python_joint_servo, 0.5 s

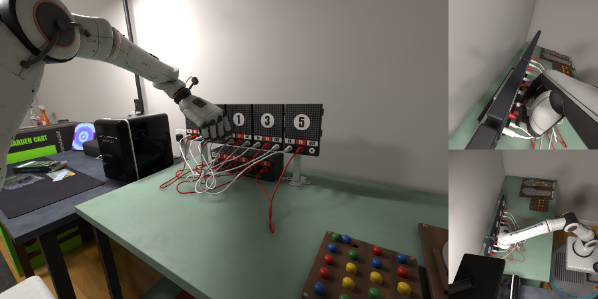R joints -22 31 73 -70 95 101, 737 94 902, 33 2 -94, -3 -100 -3, 0, tips 25 54 155, 26 79 157, 9 64 89, -14 61 80, -31 59 72. Torso joints 328. Base. Camera 131 -386 1097, 77 58 -28, 59 -81 -6
arm.servo_j([-0.389, 0.538, 1.274, -1.215, 1.661, 1.765])
arm.gripper.move(0.000)
arm.move_thumb(0.025, 0.054, 0.155)
arm.move_index(0.026, 0.079, 0.157)
arm.move_middle(0.009, 0.064, 0.089)
arm.move_ring(-0.014, 0.061, 0.080)
arm.move_little(-0.031, 0.059, 0.072)
torso.move(0.328)
base.move(0.000, 0.000, 0.000)

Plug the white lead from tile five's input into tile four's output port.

arm.servo_j([-0.386, 0.546, 1.261, -1.216, 1.662, 1.760])
arm.move_thumb(0.030, 0.080, 0.139)
arm.move_index(0.031, 0.055, 0.141)
arm.move_middle(0.009, 0.064, 0.090)
arm.move_ring(-0.015, 0.062, 0.079)
